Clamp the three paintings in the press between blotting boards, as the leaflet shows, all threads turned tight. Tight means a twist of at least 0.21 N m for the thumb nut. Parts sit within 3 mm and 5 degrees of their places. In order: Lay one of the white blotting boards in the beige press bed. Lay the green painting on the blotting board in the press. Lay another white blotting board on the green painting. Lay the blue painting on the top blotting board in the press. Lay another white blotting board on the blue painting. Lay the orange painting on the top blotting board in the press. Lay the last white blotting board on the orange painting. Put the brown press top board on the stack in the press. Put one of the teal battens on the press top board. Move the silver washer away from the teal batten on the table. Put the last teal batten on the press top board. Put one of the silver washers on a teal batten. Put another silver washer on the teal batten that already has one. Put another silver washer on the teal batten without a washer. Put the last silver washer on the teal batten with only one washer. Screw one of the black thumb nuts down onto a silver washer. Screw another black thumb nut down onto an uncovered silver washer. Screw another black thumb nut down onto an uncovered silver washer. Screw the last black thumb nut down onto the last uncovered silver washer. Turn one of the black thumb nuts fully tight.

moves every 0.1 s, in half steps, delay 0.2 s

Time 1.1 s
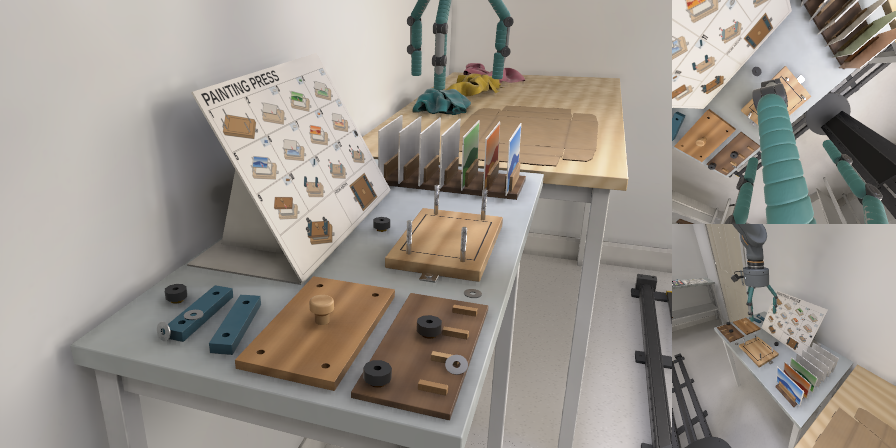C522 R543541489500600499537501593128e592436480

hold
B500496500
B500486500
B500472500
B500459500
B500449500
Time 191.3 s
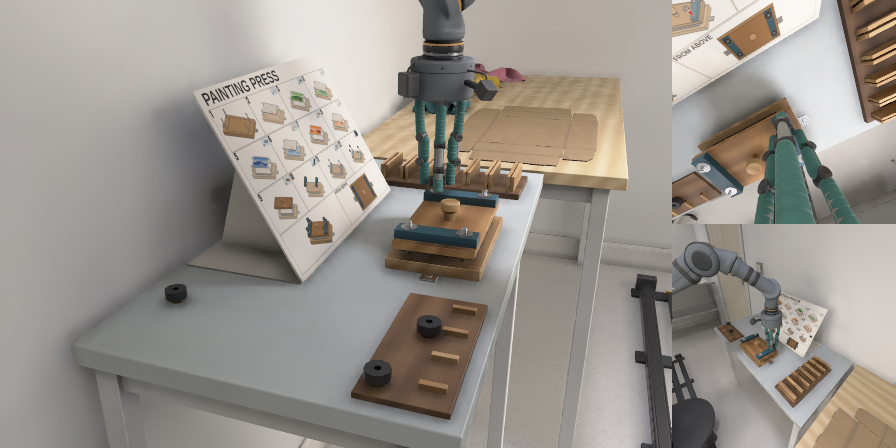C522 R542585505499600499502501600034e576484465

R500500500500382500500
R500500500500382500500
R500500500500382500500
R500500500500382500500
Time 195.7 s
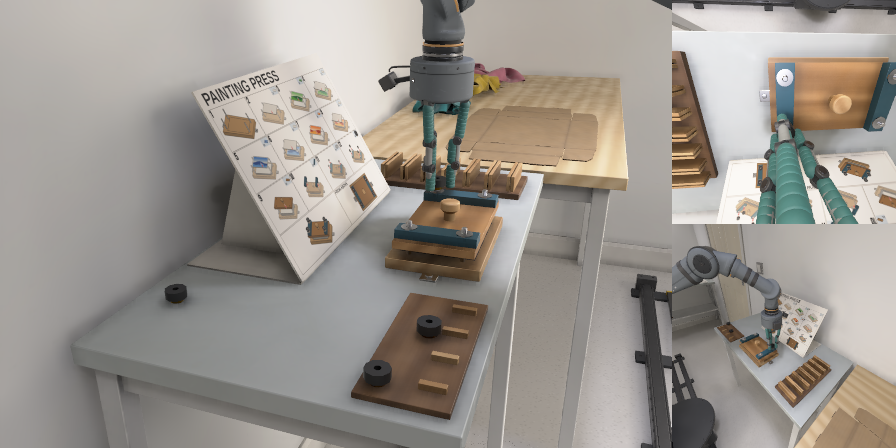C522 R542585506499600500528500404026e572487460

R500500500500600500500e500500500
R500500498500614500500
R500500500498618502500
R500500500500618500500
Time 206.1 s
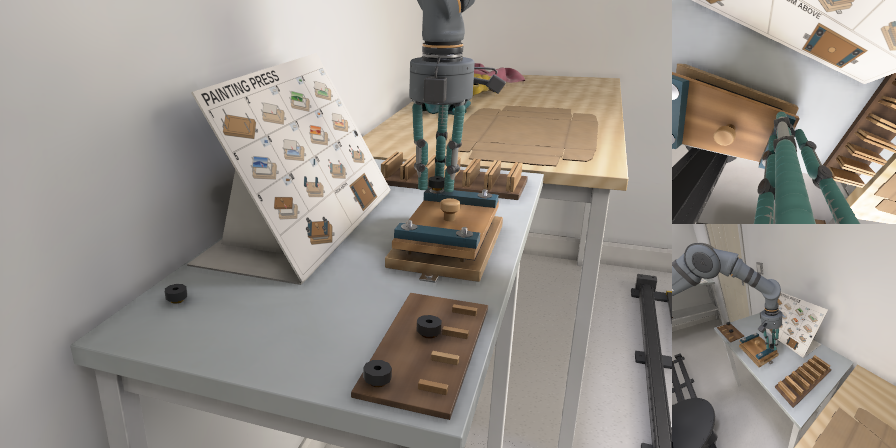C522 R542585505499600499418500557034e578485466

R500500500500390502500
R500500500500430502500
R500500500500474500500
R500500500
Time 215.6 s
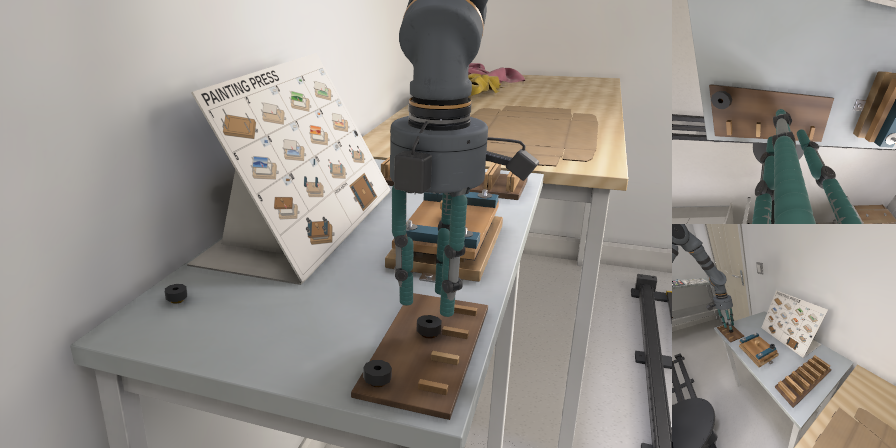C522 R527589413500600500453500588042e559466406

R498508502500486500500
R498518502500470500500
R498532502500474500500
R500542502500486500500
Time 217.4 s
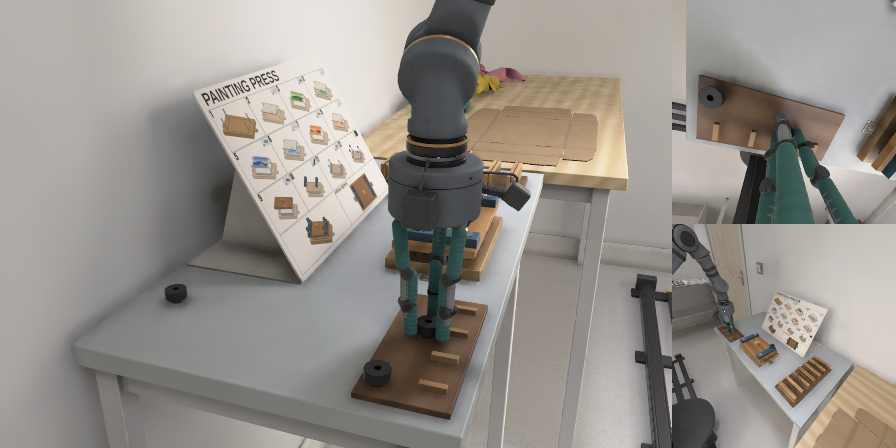C522 R526598414500600500439500579027e553472408

R502496500
R502476502500498500500
R505454509500490500500
R517448541500460500500
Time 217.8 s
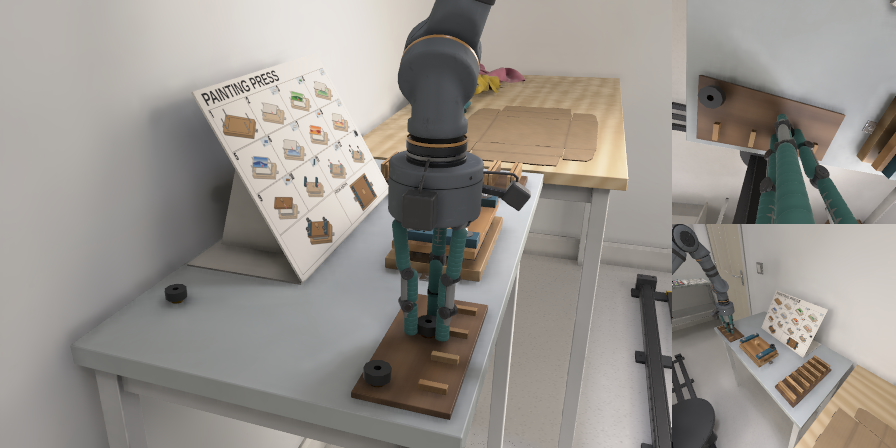C522 R527598414500600500439500579027e554470408

R532456575500428500500
R539466598498410500500
R542470603498404498500
R542470603500402498500
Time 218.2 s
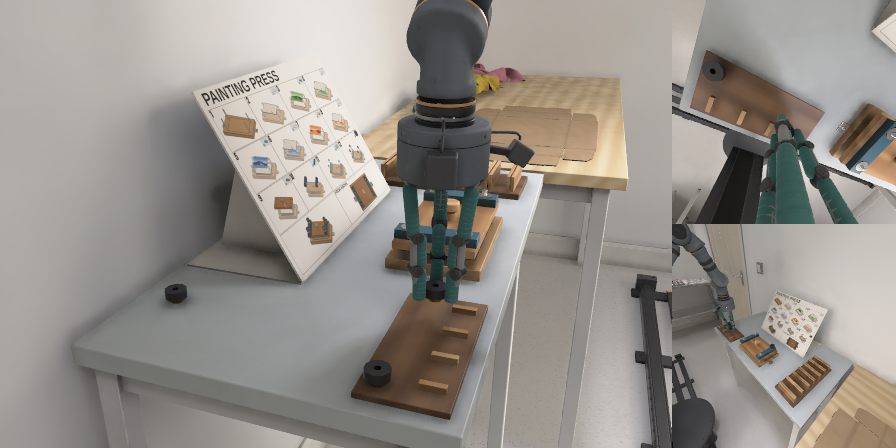C522 R531588424499600500415499552027e565464418

R541470601502400500500
R541472599502404500500
R538476590502412500500
R525496564500436500500
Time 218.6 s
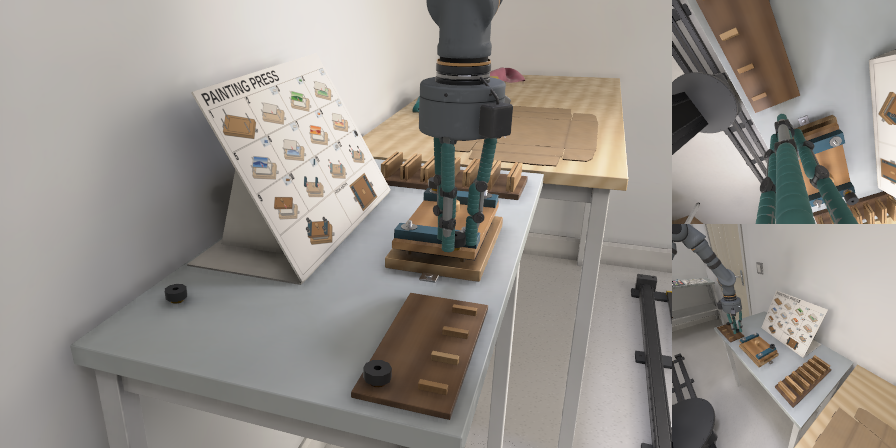C522 R540581446500600499402499482027e576462432

R513514536500464500500
R504516515502484498500
hold
R500500498
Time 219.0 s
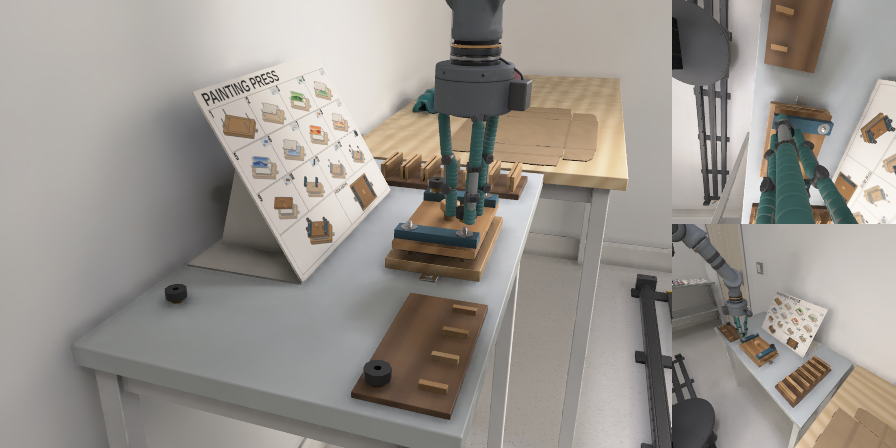C522 R545581458500600498416499446027e579463439

hold
R500502500
R500506500
R500512500
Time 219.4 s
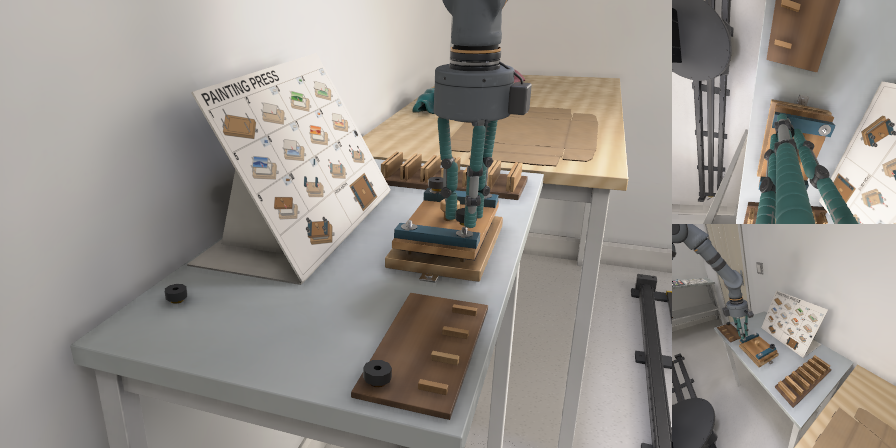C522 R545581458500600499417500445027e578463438

R500514500
R500512500500508502500
R500512500500548500500
R500512500498594500500
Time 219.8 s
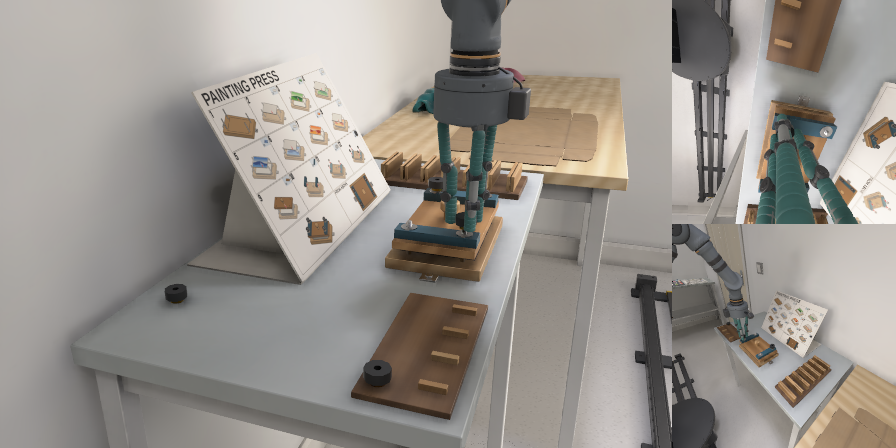C522 R545583458500600499416499445027e578464439

R500510498498616498500
R502504498498620498500
R502504498498620500500
R502504498498620500500
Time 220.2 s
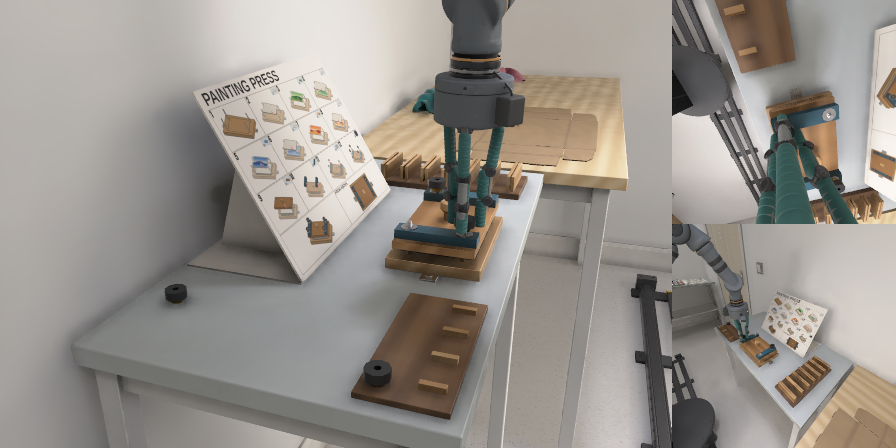C522 R545584458499600500400499498027e576464438

R500504498498620500500
R500504498498620500500
R500504498498620500500
R500504500498620500500
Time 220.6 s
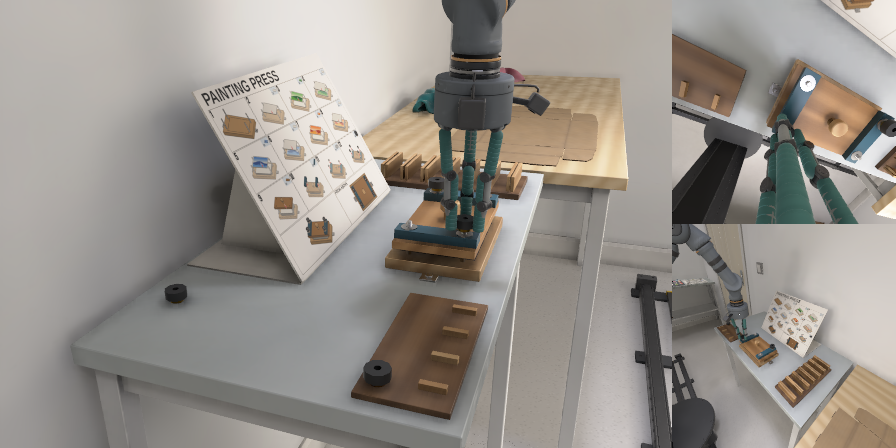C522 R545584458499600500443500582026e575464436

R500504500498620500500
R500504500498620502500
R500504500498620502500
R500504500498622502500
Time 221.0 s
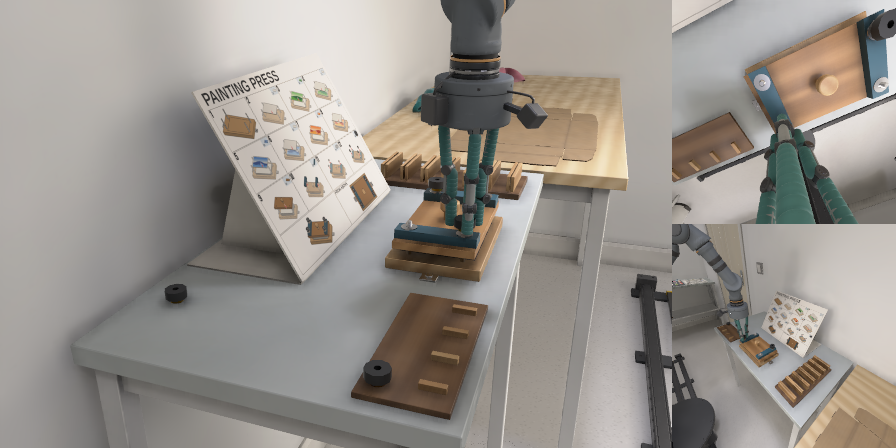C522 R545584458500600500527500596027e573464434

R502504500498622500500
R502504500498620500500
R502504500498620502500
R502504500498620502500
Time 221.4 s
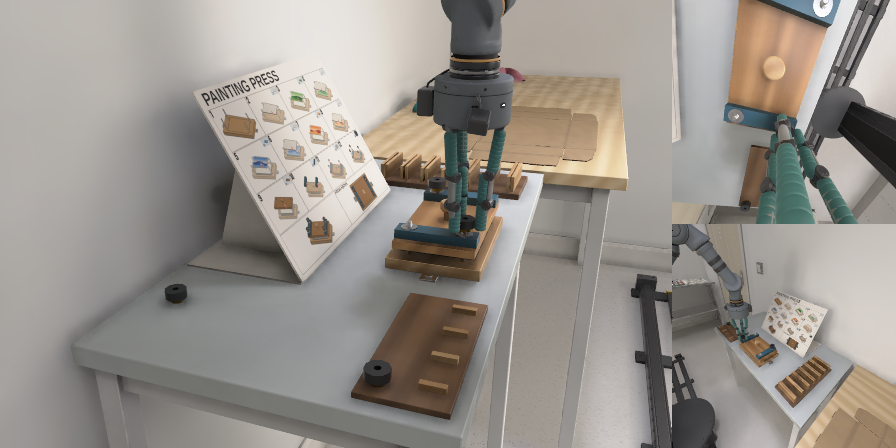C522 R545584458500600500592500540026e572465432

R502504500498620500500
R502504500498620500500
R502504500500622500500
R502504500498622500500
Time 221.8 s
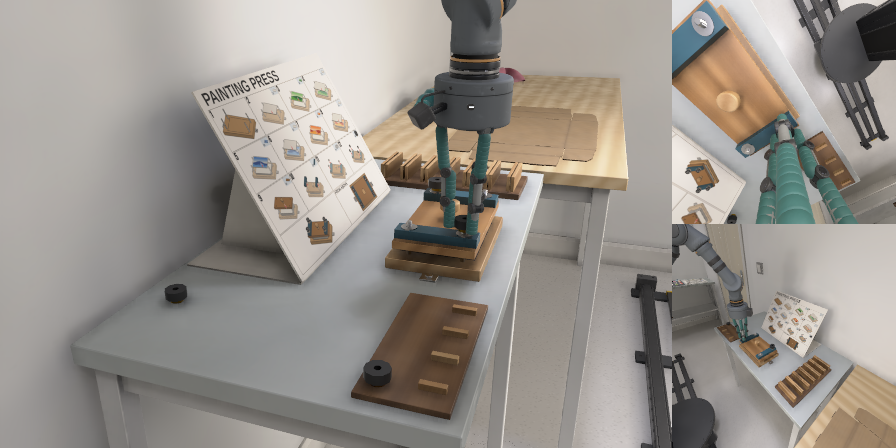C522 R545584458499600499590500456026e572466430

R502504500498620500500
R502504500498620500500
R502504500498620500500
R502504498498620500500
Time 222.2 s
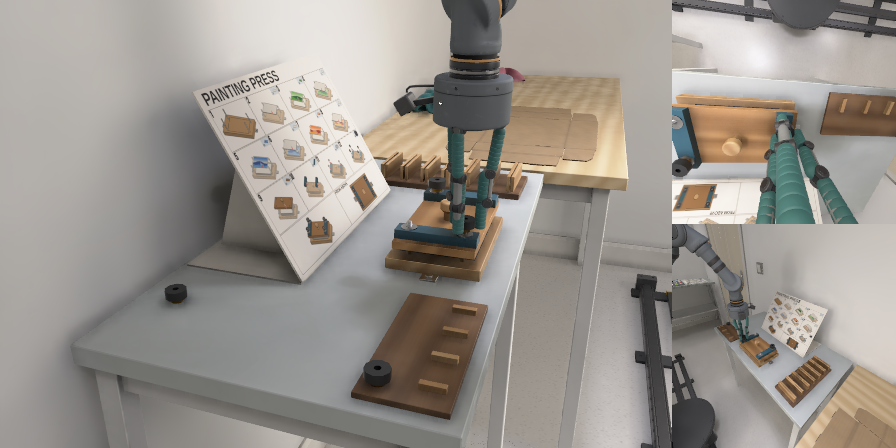C522 R545584458499600499522500403026e571467428

R502504498498620500500
R502504498498612500500
R502504498498572500500
R502504498498528500500
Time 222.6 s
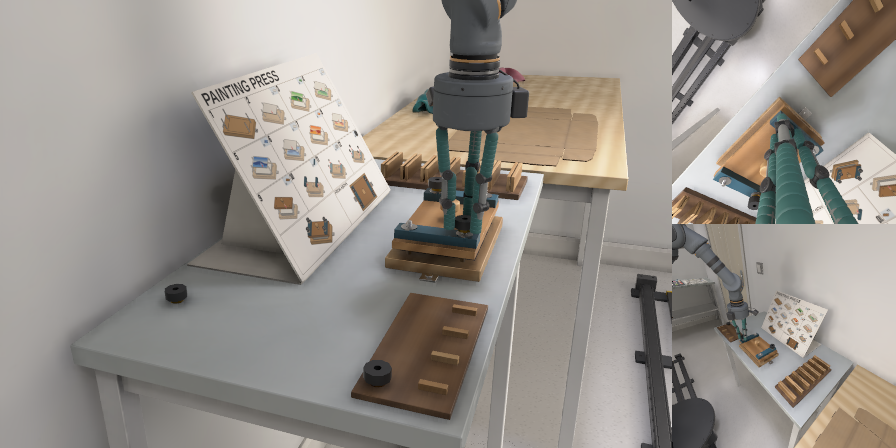C522 R545584458499600499448499414026e571468427

hold
hold
R500500500500500500500
hold
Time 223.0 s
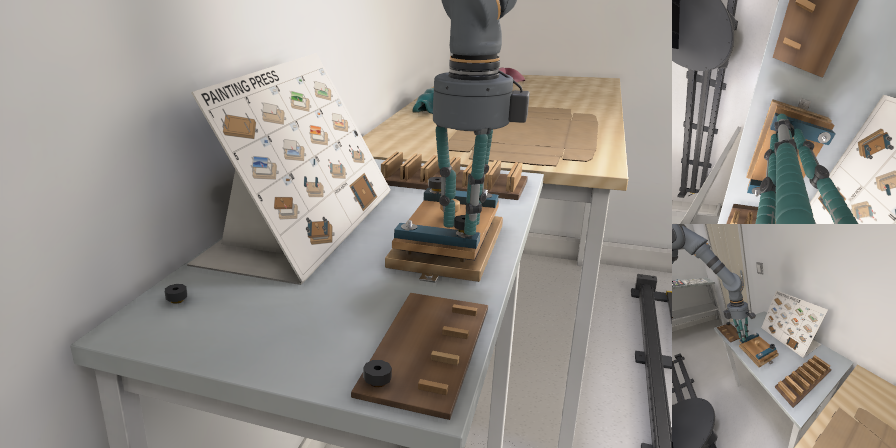C522 R545584458499600500424499435026e571468426

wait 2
R502502500500454500510
R502502498500408500507
R502502498500388500500
R500500500500388500500
R500500502500388500500
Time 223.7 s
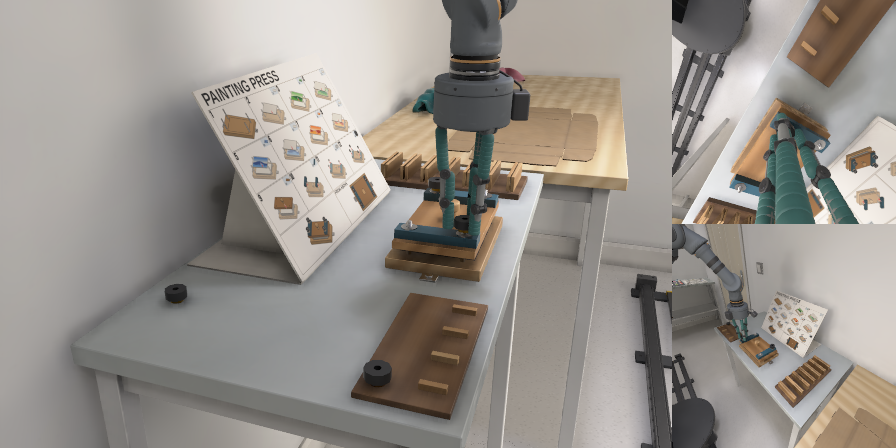C522 R545585458499600499458499409034e571467427

R500500500500388500500
R500500500500388500500
R500500500500386500500
R500500500500386500500
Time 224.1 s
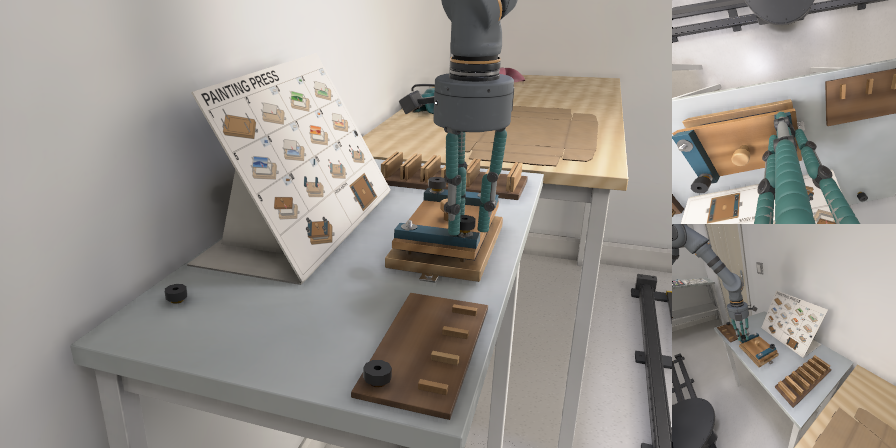C522 R545585458500600499529500404034e571467428

R500500500500388502500
R500500500500388500500
R500500500500388500500
R500502500500388500500
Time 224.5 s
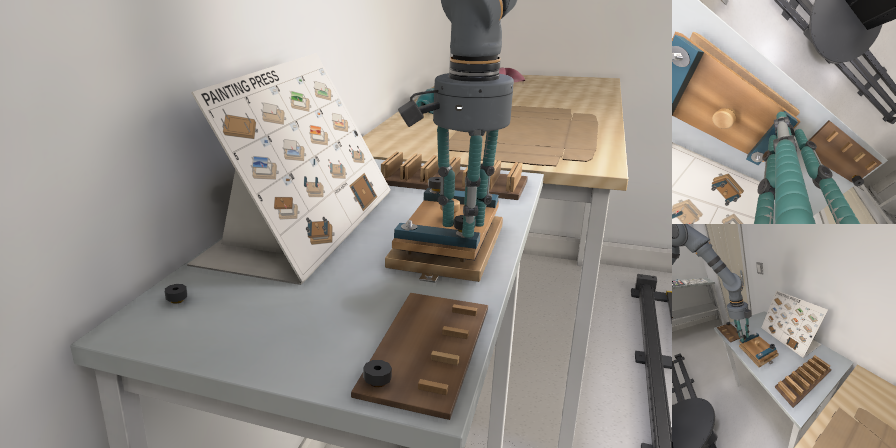C522 R545584458499600500591500458034e572466430

R500502500498388500500
R500500500498388500500
R500500500500388500500
R500500500500388502500
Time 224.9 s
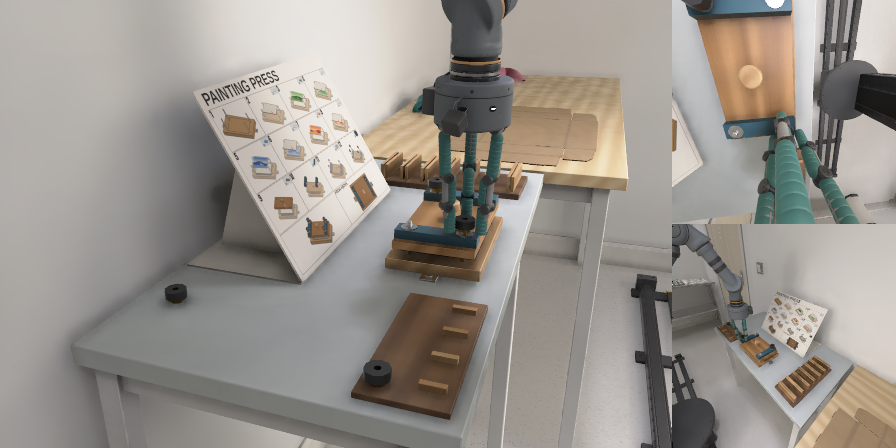C522 R545585458500600499588501548034e572465433

R500500500500388500500
R500500500500388500500
R500500500500386500500
R500500500500388500500
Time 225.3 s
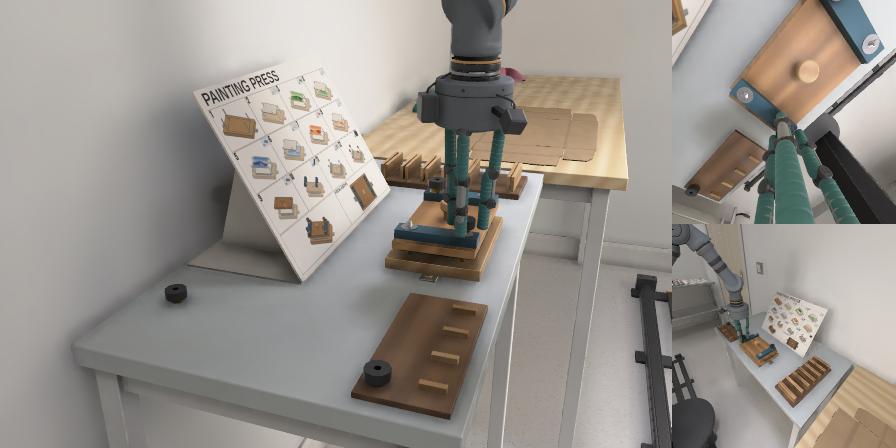C522 R545585458500600499523501597034e573464435

R500500500500388500500
R500500500500388500500
R500500500500388500500
R500500500500388500500
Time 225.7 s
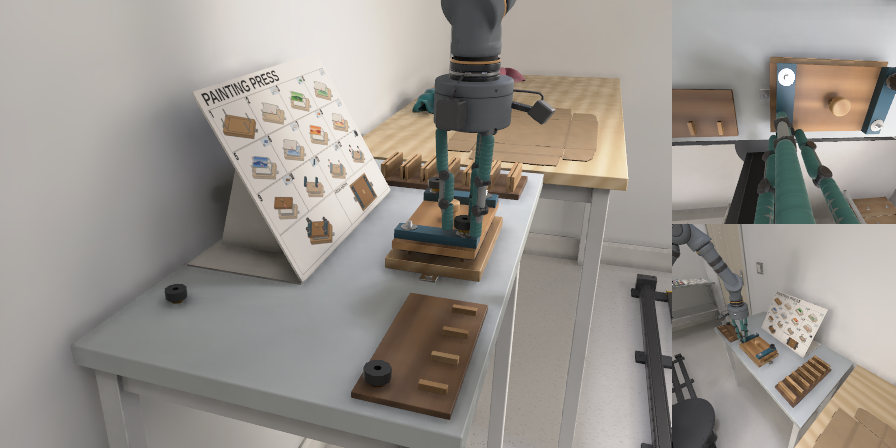C522 R545585458500600499444500583034e575464437

R500500500500388500500
R500500500500388500500
R500500500500386500500
R500500500500386500500
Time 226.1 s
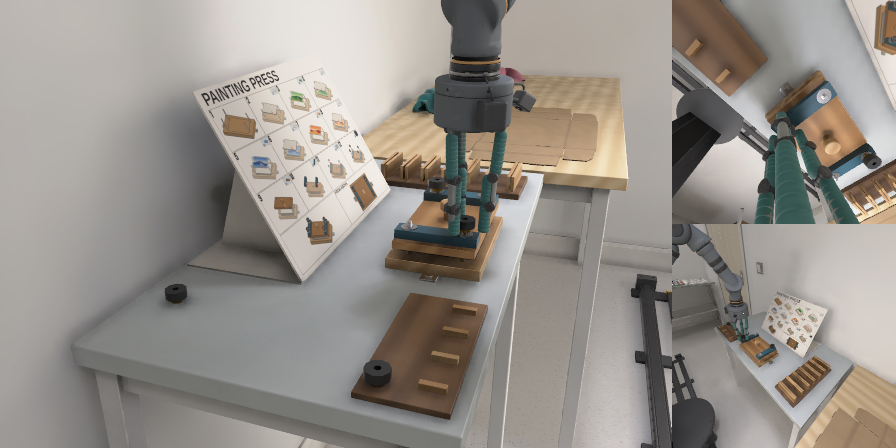C522 R545585458500600500401500514034e576464438

R500500500498396500500
R500500500498434500500
hold
hold
